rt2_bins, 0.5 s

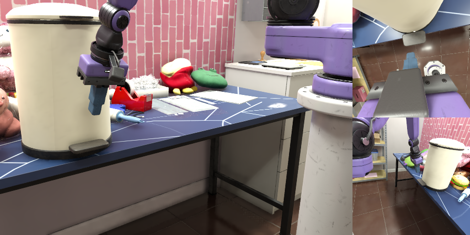R 490 -186 152, 31 -19 -93, -69 -72 -9, 0. Camera 203 514 335, 13 -95 -27, -99 -14 2

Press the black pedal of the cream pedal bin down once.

0 144 101 87 128 128 128 254
